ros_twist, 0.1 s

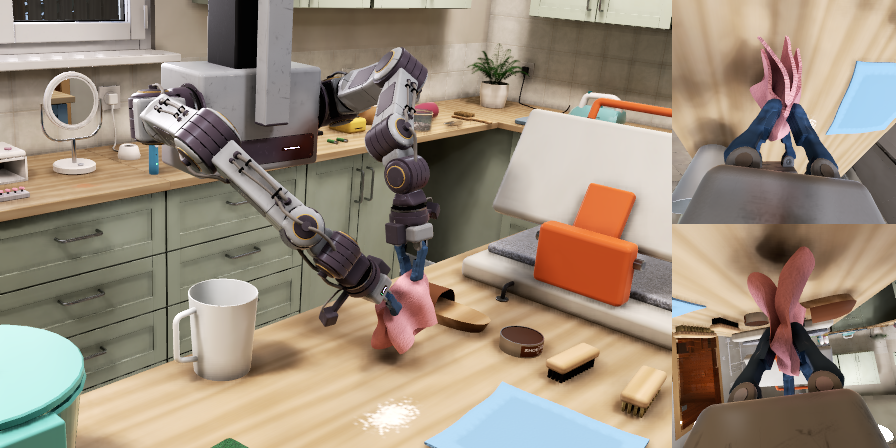R 481 -11 109, -1 74 -68, -100 -6 -5, 9. L 475 48 156, 16 3 -99, 99 -2 16, 6. Base. Camera 1371 -933 671, -71 63 -31, 65 76 6

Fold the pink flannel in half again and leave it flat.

right_twist: {linear: {x: 0.032, y: -0.028, z: 0.013}, angular: {x: -0.37, y: -0.52, z: -0.25}}
right_gripper: {position: 0.005}
left_twist: {linear: {x: 0.029, y: -0.014, z: -0.015}, angular: {x: -0.21, y: -0.35, z: -0.07}}
left_gripper: {position: 0.005}
cmd_vel: {linear: {x: 0.000, y: 0.000}, angular: {z: 0.00}}
